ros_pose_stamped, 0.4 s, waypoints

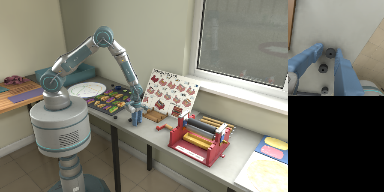R -210 -427 12, -3 7 -100, -42 90 8, 38. Base. Camera -1338 201 838, 77 -47 -43, -53 -85 0
pose: {position: {x: -0.2101, y: -0.4272, z: 0.0120}, orientation: {x: 0.215, y: -0.976, z: -0.037, w: 0.007}}
gripper: {position: 0.0377}
base: {forward: 0.0000, left: 0.0000, turn_left: 0.000}

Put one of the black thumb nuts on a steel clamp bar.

pose: {position: {x: -0.2096, y: -0.4286, z: 0.0119}, orientation: {x: 0.213, y: -0.976, z: -0.036, w: 0.005}}
gripper: {position: 0.0147}
base: {forward: 0.0003, left: 0.0001, turn_left: 0.000}
